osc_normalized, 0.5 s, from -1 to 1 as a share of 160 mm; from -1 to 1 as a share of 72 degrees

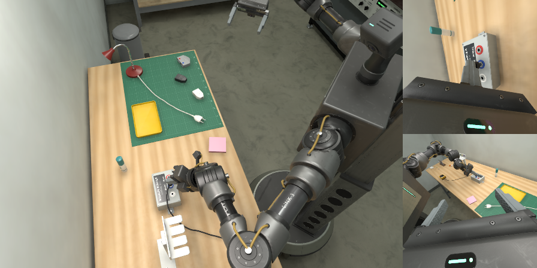R 512 -68 407, -14 91 -39, 98 17 4, 110. L 477 503 89, 72 18 -67, -64 -20 -74, 0. Camera 141 800 1013, 31 -48 -82, -84 -55 0

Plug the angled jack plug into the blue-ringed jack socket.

[-0.003, -0.003, 0.000, 0.000, 0.000, 0.000, -1.00, 0.001, 0.003, -0.071, 0.000, 0.000, 0.000, 0.99]
